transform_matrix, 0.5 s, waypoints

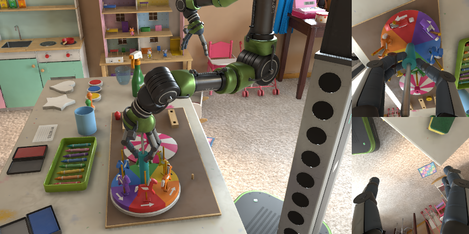R 650 -240 176, 2 0 -100, 100 0 2, 126, tips 0 -75 146, 12 74 147, -12 74 147. L 229 562 150, -2 -2 -100, 90 43 -2, 16, tips 0 17 144, 12 -15 146, -12 -17 146. Base. Camera -336 1076 707, 56 -66 -50, -76 -65 0
right matrix: 0.000 1.000 0.018 0.650 1.000 0.001 -0.002 -0.240 -0.002 0.018 -1.000 0.176; gripper: 0.126; thumb: 0.000 -0.075 0.146; index: 0.012 0.074 0.147; middle: -0.012 0.074 0.147
left matrix: -0.435 0.900 -0.019 0.229 0.900 0.435 -0.016 0.562 -0.006 -0.024 -1.000 0.150; gripper: 0.016; thumb: 0.000 0.017 0.144; index: 0.012 -0.015 0.146; middle: -0.012 -0.017 0.146
base: 0.000 0.000 0.000

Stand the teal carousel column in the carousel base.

right matrix: -0.001 1.000 0.017 0.650 1.000 0.001 -0.002 -0.239 -0.002 0.017 -1.000 0.176
left matrix: -0.435 0.900 -0.019 0.229 0.900 0.435 -0.017 0.562 -0.007 -0.024 -1.000 0.157; gripper: 0.024; thumb: 0.000 0.022 0.145; index: 0.012 -0.019 0.146; middle: -0.012 -0.021 0.146
